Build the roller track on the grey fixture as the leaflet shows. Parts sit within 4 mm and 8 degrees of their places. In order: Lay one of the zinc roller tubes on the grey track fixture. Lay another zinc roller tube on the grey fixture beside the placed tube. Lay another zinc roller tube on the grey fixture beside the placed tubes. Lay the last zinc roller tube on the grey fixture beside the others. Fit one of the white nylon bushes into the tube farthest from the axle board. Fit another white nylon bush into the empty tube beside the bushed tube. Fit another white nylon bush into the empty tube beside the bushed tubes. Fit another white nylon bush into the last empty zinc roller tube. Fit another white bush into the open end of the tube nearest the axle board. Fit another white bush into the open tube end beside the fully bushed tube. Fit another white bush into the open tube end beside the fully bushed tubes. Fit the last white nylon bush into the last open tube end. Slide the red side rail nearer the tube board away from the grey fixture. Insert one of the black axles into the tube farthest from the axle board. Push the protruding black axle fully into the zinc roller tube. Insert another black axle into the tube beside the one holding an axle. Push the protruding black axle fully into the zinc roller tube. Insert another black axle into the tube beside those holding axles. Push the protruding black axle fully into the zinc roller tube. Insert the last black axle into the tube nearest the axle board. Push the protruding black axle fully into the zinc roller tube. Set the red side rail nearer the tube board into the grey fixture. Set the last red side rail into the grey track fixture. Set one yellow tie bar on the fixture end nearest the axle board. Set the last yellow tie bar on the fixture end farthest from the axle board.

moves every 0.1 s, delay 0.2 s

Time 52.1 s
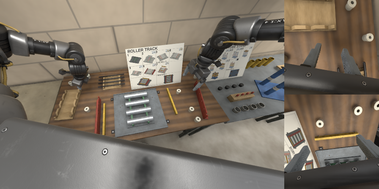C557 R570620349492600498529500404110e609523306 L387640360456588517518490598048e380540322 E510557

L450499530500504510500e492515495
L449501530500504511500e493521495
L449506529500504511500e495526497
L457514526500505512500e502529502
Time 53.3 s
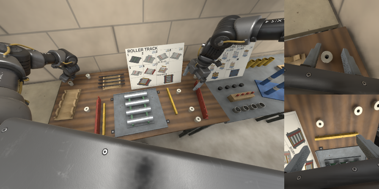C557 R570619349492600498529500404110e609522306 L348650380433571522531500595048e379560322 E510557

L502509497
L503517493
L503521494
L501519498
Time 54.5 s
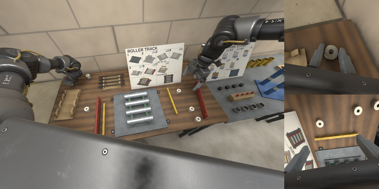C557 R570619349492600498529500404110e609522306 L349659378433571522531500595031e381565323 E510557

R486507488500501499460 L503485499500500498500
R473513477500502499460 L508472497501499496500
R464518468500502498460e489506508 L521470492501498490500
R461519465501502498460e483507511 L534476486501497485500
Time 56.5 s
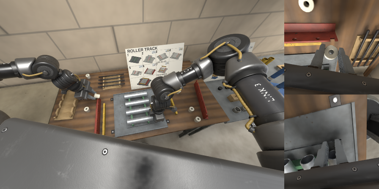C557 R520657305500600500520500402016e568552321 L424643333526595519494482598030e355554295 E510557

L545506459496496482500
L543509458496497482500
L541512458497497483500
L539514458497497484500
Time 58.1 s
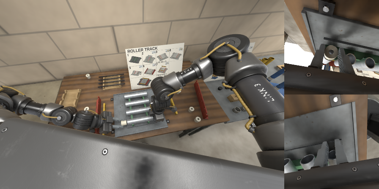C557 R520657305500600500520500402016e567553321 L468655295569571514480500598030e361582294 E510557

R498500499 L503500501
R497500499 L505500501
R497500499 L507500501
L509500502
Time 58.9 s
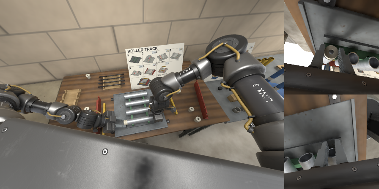C557 R519657305500600500520500402016e566553321 L473655296569571514480500598030e365585298 E510557

hold
hold
L501500500500500500513
hold
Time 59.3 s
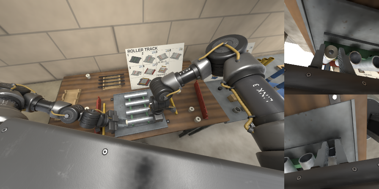C557 R519657305500600500520500402016e566553321 L475655296569571514480500598030e367586299 E510557

hold
hold
L498499499
L491495498
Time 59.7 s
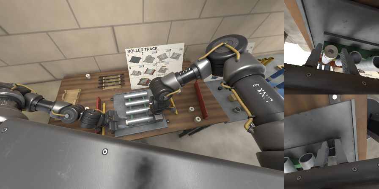C557 R519657305500600500520500402016e566553321 L476655296569571514480500598043e367586299 E510557

L483490499500500500504
L477488510501501505500
L475488523503502510500e493466510
L471487536504503515500
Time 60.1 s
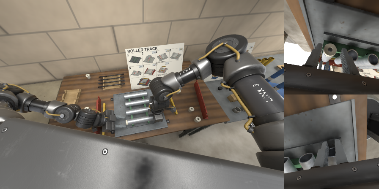C557 R519657305500600500520500402016e566553321 L470652297568572514480499598047e362580297 E510557

L467487542504503518500
L463488546504503520500
L462490545504503520500
R500499499 L462492545504503520500
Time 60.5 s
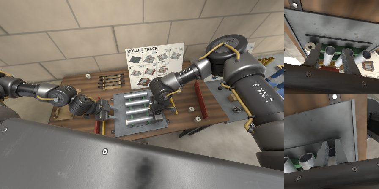C557 R519657305500600500520500402016e566553321 L456647313550585516486490598047e362564303 E510557

L462494546504504520500e513472519
L462497546503504520500
L462498546503504520500
L462500544502504520500
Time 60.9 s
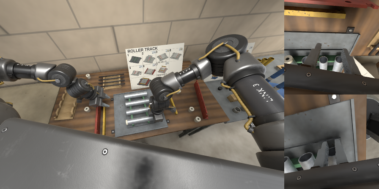C557 R519657305500600500520500402016e566553321 L440644331526595518495483598047e366553310 E510557

L462500545502504520500
L462500545502504520500
L462500545502504520500e524489521
L463499545502504520500
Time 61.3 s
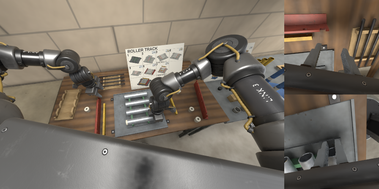C557 R519657305500600500520500402016e566553321 L424644349501598519506481598047e372549317 E510557

L462499545501504520500
L462499545500504520500
L462500545500504520500
L462501545500504521500
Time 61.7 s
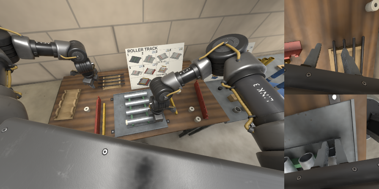C557 R519657305500600500520500402016e566552321 L408644367476595520517483597047e382546325 E510557

L463502544500504521500
L464503544500504520500e539510520
R500500500 L463504545500504520500e542517518
L465505543499504519500e541529515
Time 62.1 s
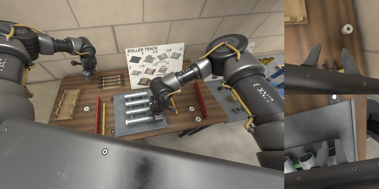C557 R519657305500600500520500402016e566552321 L392645385452585521525491596047e396549333 E510557

L469507538499503517500e537540510
L479510526500502512500e529535505
L489513514500502507500e519528501
L496509505
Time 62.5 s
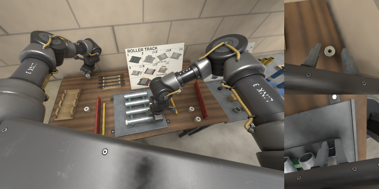C557 R519657305500600500520500402016e566553320 L379648399435573521530499595047e411562337 E510557

hold
L500500500501500501500
hold
hold
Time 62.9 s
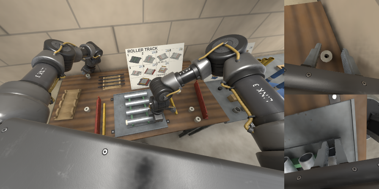C557 R519657305500600500520500402016e566553321 L378651401433571522531500595047e413566338 E510557

L501508496
L502517493
L501521494
L501519498
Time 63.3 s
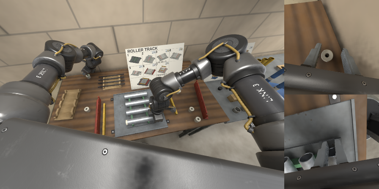C557 R519657305500600500520500402016e566553321 L379654399433571522531500595047e413569337 E510557

L501512499
L501504500
hold
hold
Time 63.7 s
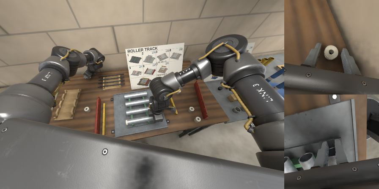C557 R519657305500600500520500402016e566553321 L379659399433571522531500595047e415573336 E510557

L500500500500500500460
L500500500500500500460
L500500500500500500460
L500499500500500500460
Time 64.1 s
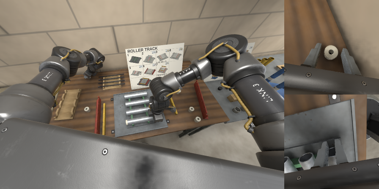C557 R519657305500600500520500402016e566553321 L379660399433571522531500595043e415573337 E510557

L500499500500500500469
hold
R501500501 L500497499
R502500509 L503485497500500499500
R503500517 L507473492500499496500
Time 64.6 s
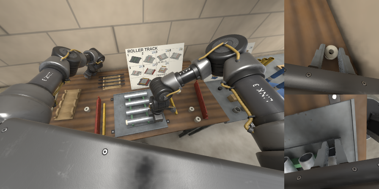C557 R519657305500600500520500402016e566553321 L379659399433571522531500595030e415573337 E510557

R500500524 L516471480501498490500
R497500528 L526476469501497484500
R494499527e494495501 L531481463502497481500
R494499523 L533485462501497480500e459474483
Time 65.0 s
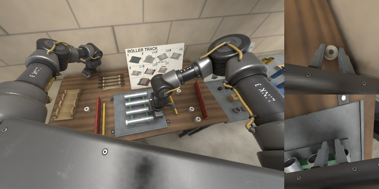C557 R519658312500600499520499402016e567552320 L384650394439576522530496595030e400559334 E510557

R496499513 L532489461500496480500e467479483
L534491462500496480500e470480483
L535495460499496480500e472486483
L535495461499496480500e473491482
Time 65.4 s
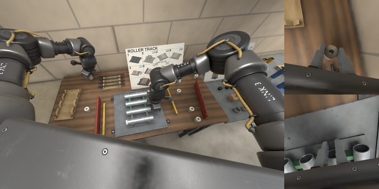C557 R517658320500600499520499402016e566551321 L398644378462590522522486596030e386551327 E510557

R500500500 L534497460499495480500
L534499461499495480500
L534501461498496480500
L534501461498496480500
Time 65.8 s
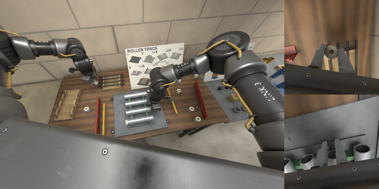C557 R517657320500600500520500402016e566551321 L412642363486597521512480597030e374549319 E510557

L535500461498496480500
L534500461497496480500
L535501461497496480500
L535502461497496480500
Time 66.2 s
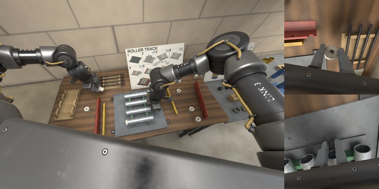C557 R517657320500600500520500402016e566551321 L426642348512597520500480598030e366552310 E510557

L534504461497496480500
L534506460496496480500
L535509460496496479500
L534511461496497480500
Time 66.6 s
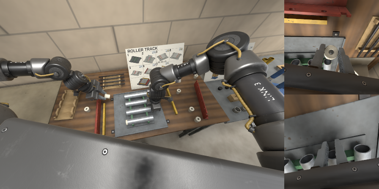C557 R517657320500600500520500402016e566551321 L440643332537591518490485598030e359558301 E510557

L533516461496497480500
L532518463495497481500
L528517471496497485500e501524494
L522513481498498489500e506520500
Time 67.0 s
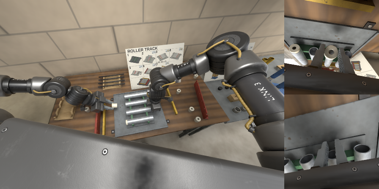C557 R517657320500600500520500402016e566551321 L455649316559579515482495598030e357569295 E510557

L519511490499499494500
L515509496499500497500
L509505500
hold
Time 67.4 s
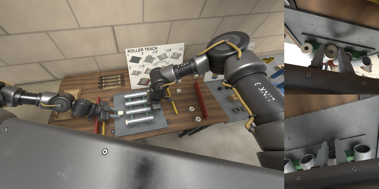C557 R517657320500600500520500402016e566550321 L464654310569571515479500598030e360575296 E510557

hold
hold
R499500500 L501500500
R498500499 L502500500
R497500499 L505500501500500501500
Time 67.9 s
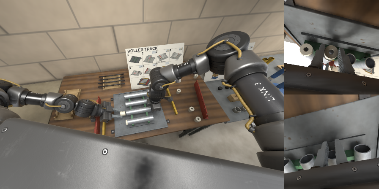C557 R517657320500600500520500402016e566551321 L465655310569571514480500598030e361576297 E510557

R497500499 L507500501
L510499502
L511499502
R500499500 L513500502
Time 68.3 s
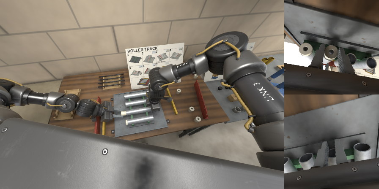C557 R516657320500600500521500402016e565551321 L467655310569571514480500598030e363577299 E510557

L512500502
L507500501
hold
hold
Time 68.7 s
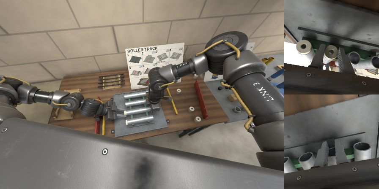C557 R516657320500600500520500402016e564551321 L472655311569571514480500598030e366579303 E510557

L501500500500500500514
hold
hold
hold
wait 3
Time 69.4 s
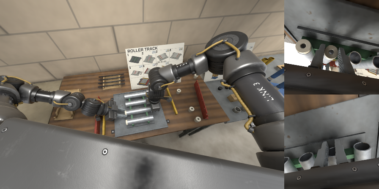C557 R516657320500600500520500402016e565551321 L472655311569571514480500598030e366579303 E510557

hold
R501499500 L498499499
R503490500 L491495498
R506479501 L486489497501500500504
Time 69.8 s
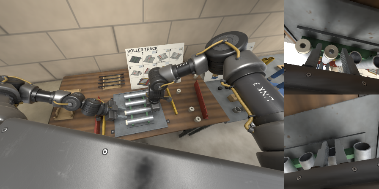C557 R516657320500600500520500402016e565551321 L472655311569571514480500598044e366579303 E510557

R509466499 L493481500505504501500
R514460497500500501500 L504474503510507503500
R529471493500500502500 L514472507514510504500
R544487490499500504500e550487491 L519475510515510505500
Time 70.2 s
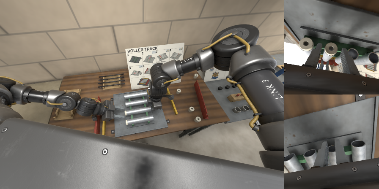C557 R519647320500600500521500402016e571541320 L469649311569571515483495598048e363574301 E510557

R551496488499500504500 L523480511515511505500
R553498488499500504500 L525484512516511505500
R552498487499500504500 L525488512515511506500e529497530
R551497487499500504500 L525491512515510506500e533495531
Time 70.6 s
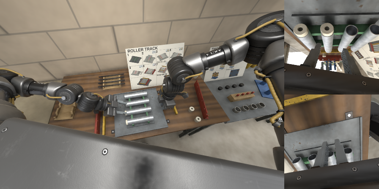C557 R536641316495600499520500402016e593537315 L477639315566572520499474596048e370573310 E510557

R551497487499500504500 L527493514515510506500
R551498487499500504500 L529496514515511506500
R552498487499500504500 L530497515515511506500
R550498488499500504500e552507455 L530499514515511507500
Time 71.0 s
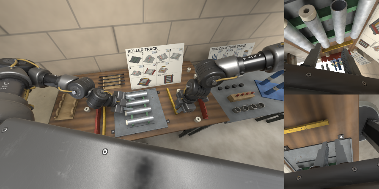C557 R557640311489599498520501402016e619537303 L488636321563573526516454587048e384572323 E510557

R545498488499500503500e545508456 L530500514514511507500
R537498490499500502500 L530500514514510507500
R522499494 L530500515514510507500
L529500515514510507500
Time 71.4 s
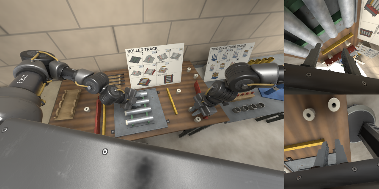C557 R577639306484599497521500402016e638540286 L500636327561573531535440572048e401571332 E510557

L529500516514511508500
L529500515514511508500e542489512
L530499514514511508500
L531499514514510508500
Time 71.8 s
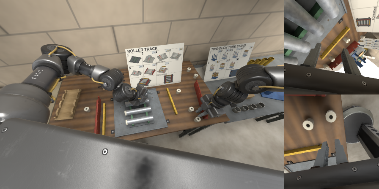C557 R581639306483599496521500402016e640540284 L513636334558573537552432552048e418568338 E510557

L530499514514510509500
L530500514514510509500
L529500514513510509500
L529500515513510509500
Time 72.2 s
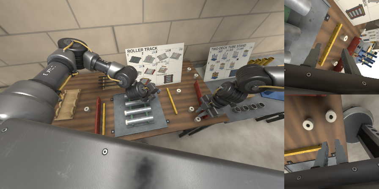C557 R581639306483599497521500402016e639540284 L525636340555572543567432529048e434564341 E510557

L530499515513511509500e537488498
L531499514513511510500
L530498514513510510500
L530499514513510510500
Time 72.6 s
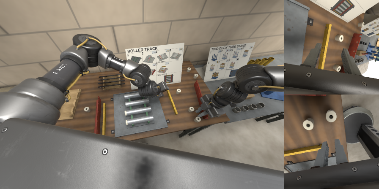C557 R581639306483599496521500402016e640540284 L538636346552571548578438506048e450560341 E510557

L530500515513510510500
L529500514512510510500
L529500514512510511500
L528502513512510511500
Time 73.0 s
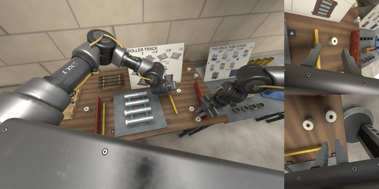C557 R581639306483599497521500402016e639540284 L550636353549569553586452483048e465557338 E510557

L527503513512510511500
L525505512513510511500
L523509511512510511500e525511486
L520513510512510511500e518523487
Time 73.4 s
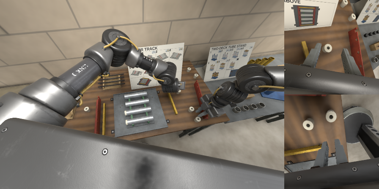C557 R581639306483599497521500402016e639540284 L562637359546568558589471464048e479555332 E510557

L514519508511509511500e514527488
L509523505510507510500e511525489
L505523502506505506500e507524491
L502520501504503504500e501522494
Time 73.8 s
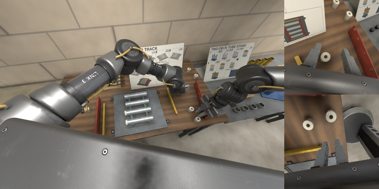C557 R581639306483599496521500402016e639540284 L570643363543565562586493449048e486565327 E510557

L501512500
hold
hold
hold
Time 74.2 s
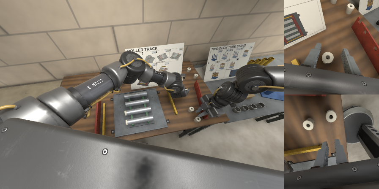C557 R581639306483599497521500402016e639540284 L571650363542564564584500445048e486571325 E510557

hold
L497509499e495510500
L496518498e492520499
L496522499e492524497
L499519500e495521495
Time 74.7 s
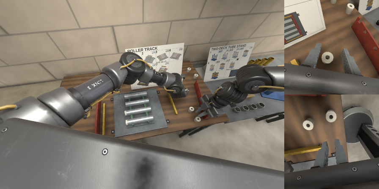C557 R581639306483599497521500402016e639540284 L570653363542564564584500445048e485575325 E510557

L499511500e497513497
L500504499
hold
hold
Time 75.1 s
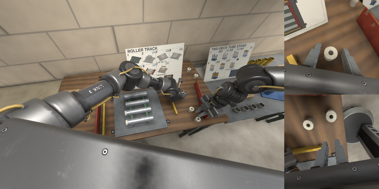C557 R581639306483599497521500402016e639540284 L570659363542564564584500446048e484581324 E510557

L500500500500500500460
L500500500500500500460
L500500500500500500460
hold
L499499500500500500467
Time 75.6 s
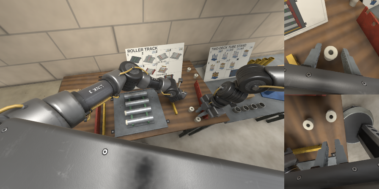C557 R581639306483599497521500402016e639540284 L570659363542564564584500445033e484581324 E510557

hold
hold
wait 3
L500484499499500499500
L498467499498499498500
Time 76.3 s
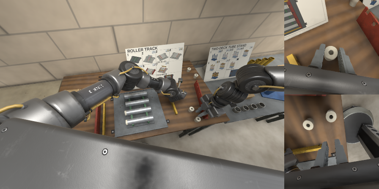C557 R581639306483599497521500402016e639540284 L570658363542564564584500445031e483581324 E510557

L494454498495496495500
L489449497492493492500
L484451495490491490500
L479459494488490489500
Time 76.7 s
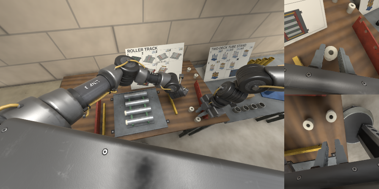C557 R581639306483599496521500402016e639540284 L568644362543565562586493449031e476573330 E510557

L475468493488489488500
L473476492488489489500
L471483491487489489500e470507508
L469489490487489489500e470507506
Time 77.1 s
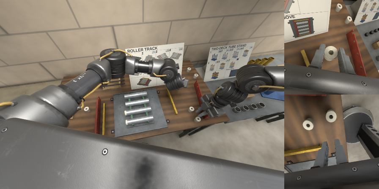C557 R581639306483599496521500402016e640540284 L559629359545568558589472464031e464573335 E510557

L468494490487489489500
R500500500 L467497489487489490500
L466499489486488490500
R498500501 L465501489486488490500
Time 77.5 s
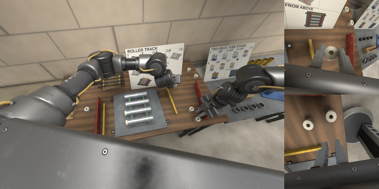C557 R581639306483599496521500402016e639540284 L547625355548570553587452485031e451577337 E510557

R485501507500500499500 L465502489486488490500e466506502
R470502514500500498500 L465502489486489490500e464496503
R458503520501500497500 L464501490486489491500e464495502
R453504523501500497500 L463501489486488491500e464492501
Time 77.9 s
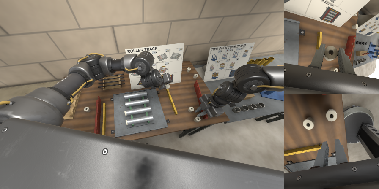C557 R577639308484599496521500402016e634540291 L533624350550572548579439509031e437579338 E510557

R453504522501500496500 L464502488486488491500e462490500
R453504521501500496500 L465501488486488492500e460492499
R453503521501500497500 L466500488485489492500
R453503522501500497500 L466501488485489492500
